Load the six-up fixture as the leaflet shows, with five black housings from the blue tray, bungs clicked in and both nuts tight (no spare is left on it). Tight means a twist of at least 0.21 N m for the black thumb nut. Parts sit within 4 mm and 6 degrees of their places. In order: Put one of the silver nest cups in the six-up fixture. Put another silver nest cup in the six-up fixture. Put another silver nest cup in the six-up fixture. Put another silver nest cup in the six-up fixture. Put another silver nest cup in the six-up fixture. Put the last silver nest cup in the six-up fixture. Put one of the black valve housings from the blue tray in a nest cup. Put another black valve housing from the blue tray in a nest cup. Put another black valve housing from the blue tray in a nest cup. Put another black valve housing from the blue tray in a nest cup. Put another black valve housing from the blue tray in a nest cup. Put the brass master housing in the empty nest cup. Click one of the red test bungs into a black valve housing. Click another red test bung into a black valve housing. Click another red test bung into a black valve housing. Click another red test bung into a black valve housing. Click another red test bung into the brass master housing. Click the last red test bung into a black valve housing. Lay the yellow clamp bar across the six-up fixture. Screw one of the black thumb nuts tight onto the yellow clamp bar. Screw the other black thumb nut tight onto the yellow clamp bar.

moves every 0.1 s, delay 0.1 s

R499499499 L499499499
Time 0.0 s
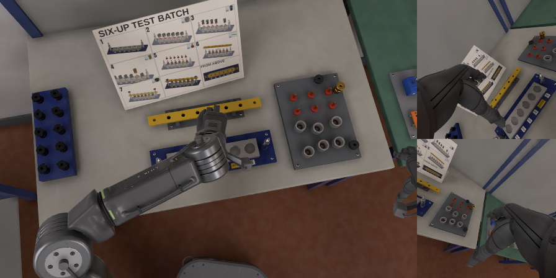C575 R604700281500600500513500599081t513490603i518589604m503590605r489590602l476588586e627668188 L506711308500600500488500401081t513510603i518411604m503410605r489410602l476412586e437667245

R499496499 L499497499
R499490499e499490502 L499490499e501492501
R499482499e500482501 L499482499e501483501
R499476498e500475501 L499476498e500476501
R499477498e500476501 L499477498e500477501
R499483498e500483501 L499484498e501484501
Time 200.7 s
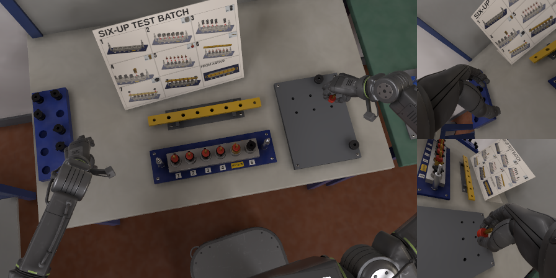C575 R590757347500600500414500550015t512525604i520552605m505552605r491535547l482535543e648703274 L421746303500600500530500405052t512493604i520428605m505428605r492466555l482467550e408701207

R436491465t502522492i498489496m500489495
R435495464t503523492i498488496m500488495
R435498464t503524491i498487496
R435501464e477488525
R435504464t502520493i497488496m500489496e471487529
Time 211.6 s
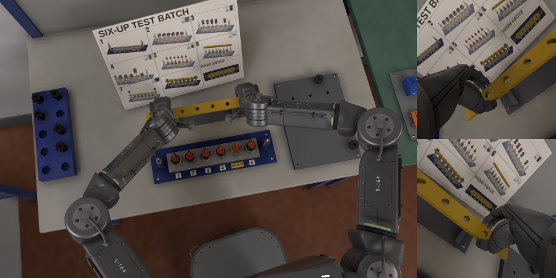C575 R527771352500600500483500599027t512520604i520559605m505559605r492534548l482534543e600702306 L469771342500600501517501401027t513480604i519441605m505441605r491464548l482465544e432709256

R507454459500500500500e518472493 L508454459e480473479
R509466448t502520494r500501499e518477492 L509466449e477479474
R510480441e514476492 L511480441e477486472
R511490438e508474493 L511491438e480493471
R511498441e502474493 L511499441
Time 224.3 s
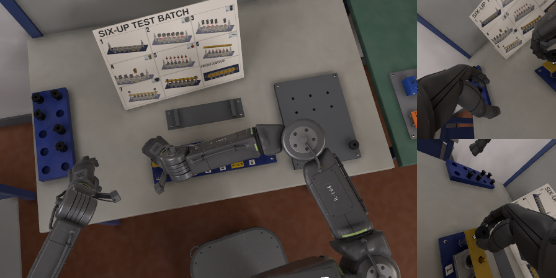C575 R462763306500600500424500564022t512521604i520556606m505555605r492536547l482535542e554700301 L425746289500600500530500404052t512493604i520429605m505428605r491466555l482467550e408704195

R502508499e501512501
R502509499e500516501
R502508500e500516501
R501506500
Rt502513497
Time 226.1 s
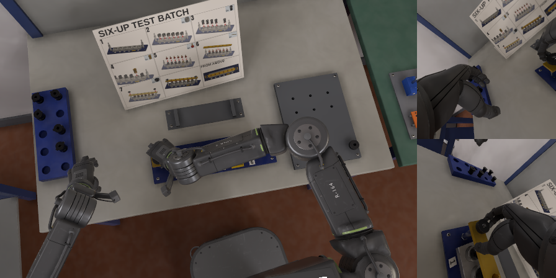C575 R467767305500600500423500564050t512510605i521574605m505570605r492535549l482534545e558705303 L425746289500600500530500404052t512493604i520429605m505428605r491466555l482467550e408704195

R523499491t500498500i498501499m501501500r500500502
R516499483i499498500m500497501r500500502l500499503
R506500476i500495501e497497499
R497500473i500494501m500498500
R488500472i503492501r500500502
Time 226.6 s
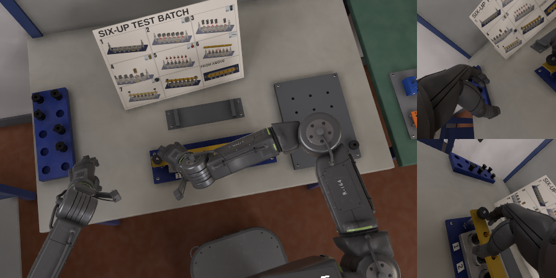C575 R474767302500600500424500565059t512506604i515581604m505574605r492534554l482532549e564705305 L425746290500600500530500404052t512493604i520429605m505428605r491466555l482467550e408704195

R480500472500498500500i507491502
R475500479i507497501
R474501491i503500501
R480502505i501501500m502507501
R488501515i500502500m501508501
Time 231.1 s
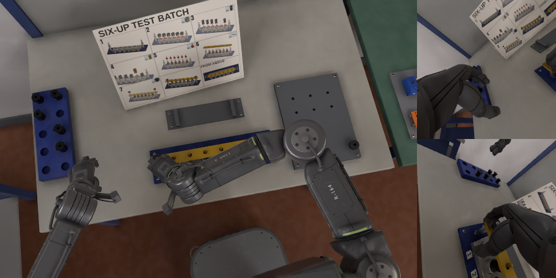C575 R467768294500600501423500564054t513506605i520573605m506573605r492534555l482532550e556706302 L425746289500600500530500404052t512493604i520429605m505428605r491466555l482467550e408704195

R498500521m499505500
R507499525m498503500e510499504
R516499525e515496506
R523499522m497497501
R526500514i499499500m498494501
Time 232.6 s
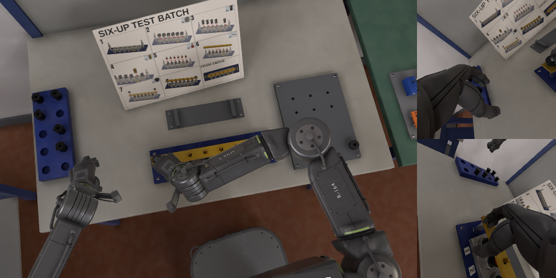C575 R469768294500600501424500565049t512506605i519570605m504566604r492534555l482532550e558706303 L425746289500600500530500404052t512493604i520429605m505428605r491466555l482467550e408704195

R487502513m502510502
R498501521i500501500m501510502
R508500525m500508501
R517499526m499506500
R523500525
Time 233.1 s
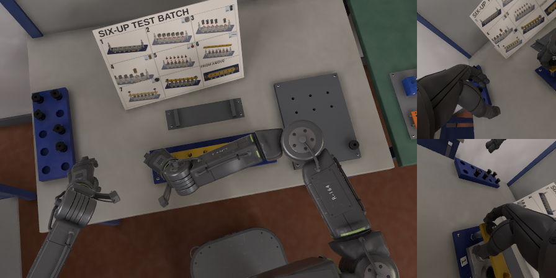C575 R465768299500600500423500563056t513506605i520572605m511577606r492534555l482532550e555706302 L424746289500600500530500405052t512493604i520429605m505428605r491466555l482467550e408704195

R527500519m495498500
R528500511i497498500m496494500
R525500501i493493501m496492500e516497505
R521499493i489486502m497491499e507495502
R515499484i485479503m499492499
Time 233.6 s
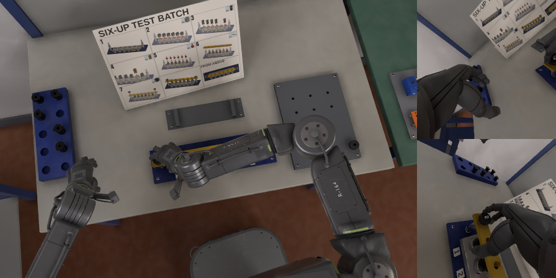C575 R471769302500600500422500562065t512506604i533590602m504577606r492534555l482532550e563706305 L424746289500600500530500405052t512493604i520429605m505428605r491466555l482467550e408704195

R508499477i483471504m501496500
R498498472i483465504
R488498469i485460504m502497500
R480498475i487454502m505496500
R475498483i490451501m510494500e474511489
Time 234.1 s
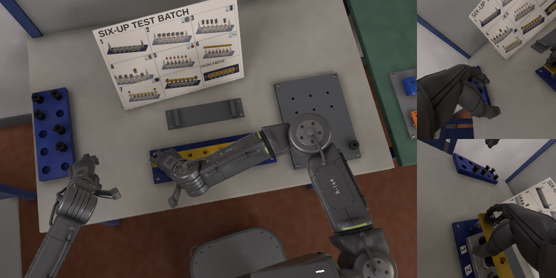C575 R471769298501600501425500566068t512506604i523596600m494576605r492534555l482532550e560706304 L425746291500600500529500404052t512493604i520429605m505428605r491466555l482467550e408704195

R477497494i493449499m514493500e484517493
R481498501m515494499e494515497
R489499506m515497498
R495499510i493459495m515501498
R493499511m516506498
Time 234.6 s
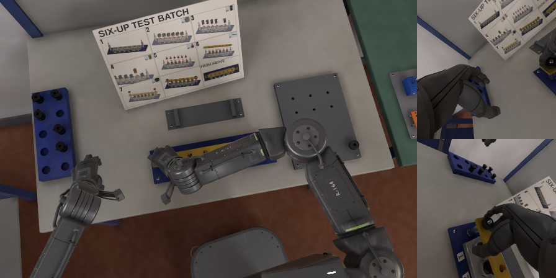C575 R467769301501600501426500568053t512506605i523580605m496562605r492534555l482532550e555710302 L427746290500600500529500404052t512493604i520429605m505428605r491466555l482467550e408704194

R489498511m517510498
R488498509m518514499
Rm520513498
Ri494476495m519513499
Ri498485496m500503501
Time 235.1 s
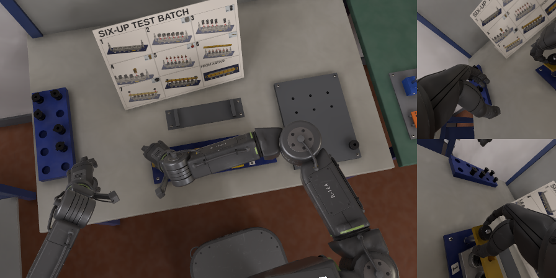C575 R462769304501600500424500564047t513506605i515559604m514573603r492534555l482532550e555711302 L424746289500600500530500405052t512493604i520429605m505428605r491466555l482467550e408703194

Ri499490498m492499502
Ri500493498m491497502
R506498501500499500500t500503500i504494499
R508499503500491500500t500509500i506501500m497493500
R510500505500481500500t500512500i505502501m499488500
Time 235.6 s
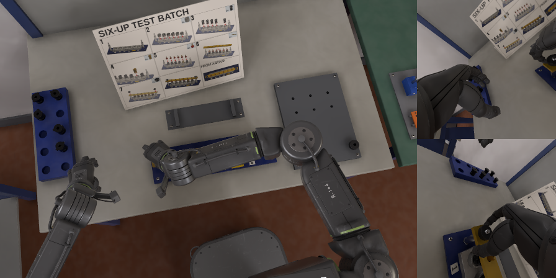C575 R463769304500600500423500563048t513507605i516562605m506573605r492534555l482532550e556711302 L425746289500600500530500404052t512493604i520429605m505428605r491466555l482467550e408703195

R510500505500471501500t500512500i503502500m499488500e518499507
R507500503500466501500t500511500i501500500m500488500 Le500500500
R504500502500465501500t500511500i500499500m500501500
R503500501500468500500t500500499m500498499
R503500499500475501500t501506498i499493500m500494498r500500499l501501499
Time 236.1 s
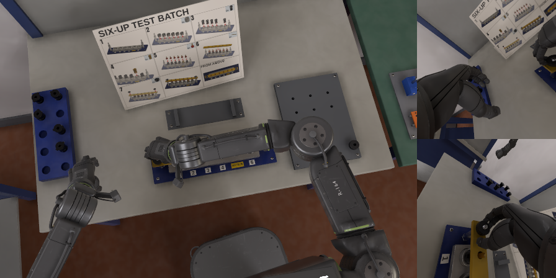C575 R465769306500600500404500530029t513524605i520569605m505563606r492534555l482532550e561710304 L425746289500600500530500404052t512493604i520429605m505428605r491466555l482467550e408704195

R502499498500482501500t502514494i499487498m500489496r500500497l501501498
R502499497500489501500t503522491i499483497m500486495
R502499497500494500500t502517493l500500498
R504498496t502515494i499482497m501488496r499500498l500500498
R504498496500500500500r499500498
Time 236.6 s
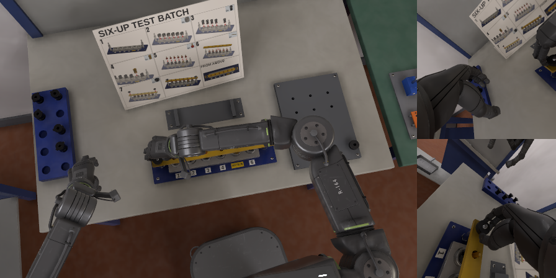C575 R465769307500600500401500511018t514532601i520567605m504559604r492534553l482533547e563711304 L425746290500600500530500404052t512493604i520429605m505428605r491466555l482467550e408703195

R504499495500507500500m501487496r500500498l500500498
R504499495500516500500t502515494i499481497r500500498
R504499495500522500500t502516493r500500498l500501498
R504499495500526500500m501486495r500500498
R503499495500527500500i497480496r500501498l500501498
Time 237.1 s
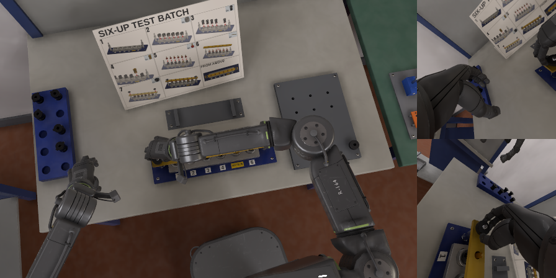C575 R465769306500600500404500526018t512533602i522567606m504559605r492534550l482534544e562710304 L425746289500600500530500404052t512493604i520429605m505428605r491466555l482467550e408703194

R503499496500528500500
R503499496500528500500t506516493m500485495l500501499e488498496
R503499496500529500500e485498495 Le500499502
R503499496500529500500t509516493r500501499
R502499497500529500500
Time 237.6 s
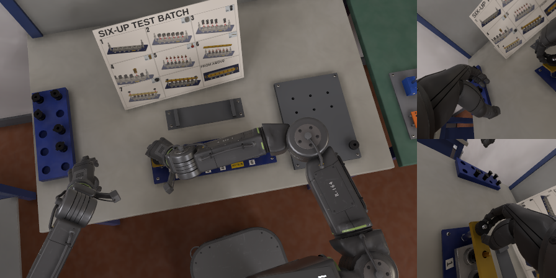C575 R465769306500600500422500563016t509533601i522565606m506558605r492535548l482535543e558709303 L425746289500600500530500404052t512493604i520429605m505428605r491466555l482467550e408704195

R502499497500529500500t510516493
R502499497500529500500t511517492e481512491
R501499497500529500500
R500499497500529500500t512519491i496481495
R500499497500529500500t506517493i496482496m499492497e477498488
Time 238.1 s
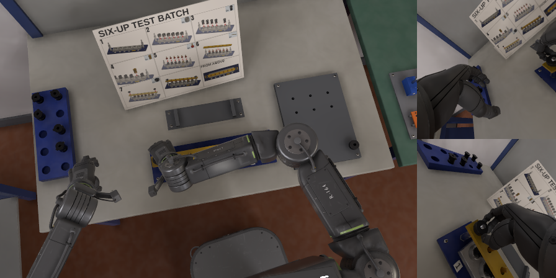C575 R465769306500600500448500585010t509534601i522563605m505550603r492536547l482535543e553712300 L425746289500600500530500404052t512493604i520429605m505428605r491466555l482467550e408703195

R499499497501527500500e473484486
R498498497501520500500t506517492i498482496
Rm500496499
hold
Rt508517492i497482495m500495498
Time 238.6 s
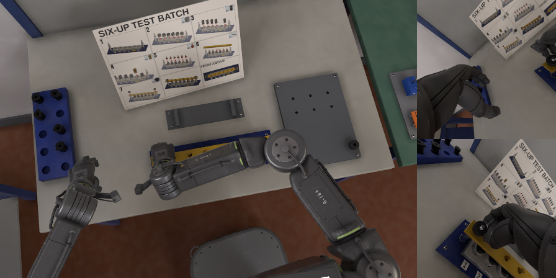C575 R465769305500600500474500597004t507536601i521560606m504545601r492536547l482535543e545709297 L425746289500600500530500404052t512493604i520429605m505428605r491466555l482467550e408703195

Rt508518492m500495498
hold
R500499498
R504499499t508509496i498488497m500501500r500500501l500500501
R507498501t506491502i499498499m501512503r500499503l500499502e504496503
R508498501t505479503i499505499m501519503r500499505l501498506
R505498500500498500500t505477503i500506500m501518503r500499504l500498504
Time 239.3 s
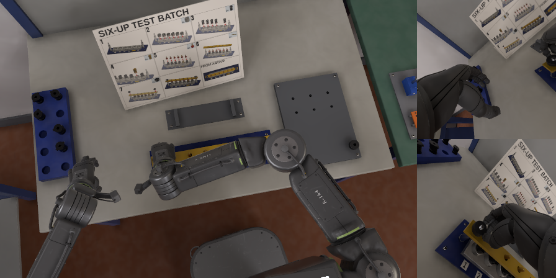C575 R466769306500600501475499597009t509533602i520560605m505551603r492535549l481535544e546708297 L425746289500600500530500404052t512493604i520429605m505428605r491466555l482467550e408703195

R499499499500483500500t504479502i500506500e511511506
R493500500500467500500t501492500i500503500r500500502l500500501e521522510
R494500500500454500500i500501500l501500501e528526513
R497500501500447500500t499502500i500499500r500500502e534522514
R500499500500444501500l500500501
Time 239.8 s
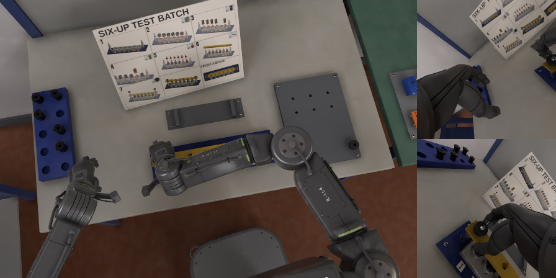C575 R465769305501600500450500587041t513512604i520566605m505565605r492535553l482533548e551712299 L425746289500600500530500404052t512493604i520429605m505428605r491466555l482467550e408703195

R502499499500443501500r500500501l500500501
R502498499500443501500r500500501l500500501
R502498499500446502500
R501498500500461503500r500499501
R501498500500477503500
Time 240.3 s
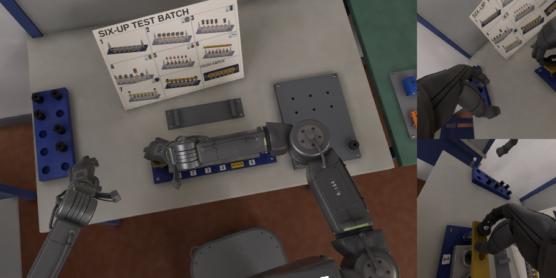C575 R465769305502600500403502523040t513513604i520567605m505566606r492534555l482533550e562716304 L425746289500600500530500404052t512493604i520429605m505428605r491466555l482467550e408703195

Ri500497500
hold
hold
R502499499
Rt500503500i500499500m500497500
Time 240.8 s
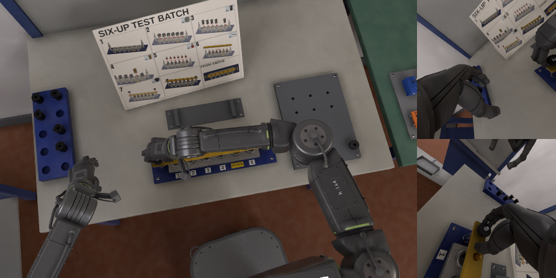C575 R464769306499600500400499509039t513513604i520565605m505566606r492534555l482533550e562716304 L425746289500600500530500404052t512493604i520429605m505428605r491466555l482467550e408703195

R501499498t500508500m500491500
R500500497500500499500t500512500m500490500
R499500497t500511500i500499500m500500499
Rt500500499i500498500m500497499
Rt501505498i499494499m500493497r500500499l500500499
Rt502514494i499489498m500488496r500500497l500500498
